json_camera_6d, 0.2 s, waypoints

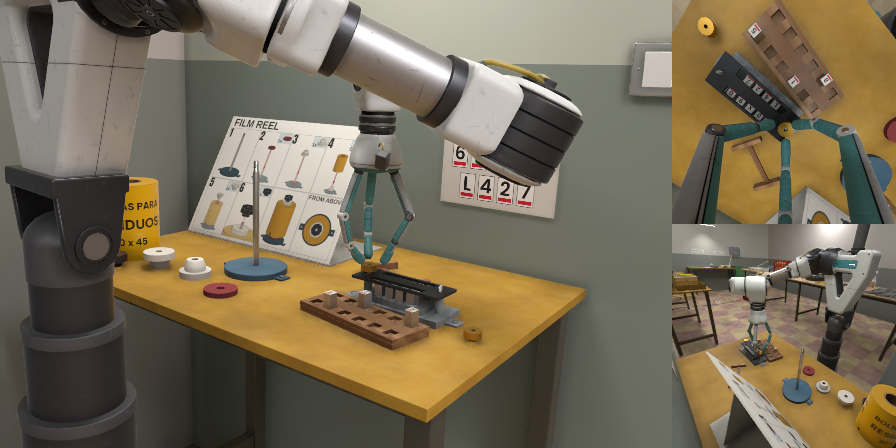R 59 53 1042, -3 97 23, -89 -13 43, 28, tips 0 -22 199, 17 10 199, -15 12 199. Base. Camera 1162, 3 -97 -23
{"arm": {"position": [0.059, 0.053, 1.042], "rotation": [-0.449, 0.190, -0.873, -0.893, -0.129, 0.431], "gripper": 0.028, "thumb": [0.000, -0.022, 0.199], "index": [0.017, 0.010, 0.199], "middle": [-0.015, 0.012, 0.199]}, "base": [0.000, 0.000, 0.000]}

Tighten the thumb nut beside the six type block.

{"arm": {"position": [0.075, 0.045, 1.022], "rotation": [-0.047, 0.226, -0.973, -0.998, -0.042, 0.038], "gripper": 0.055, "thumb": [0.000, -0.037, 0.199], "index": [0.030, 0.018, 0.199], "middle": [-0.030, 0.018, 0.199]}, "base": [0.000, 0.000, 0.000]}
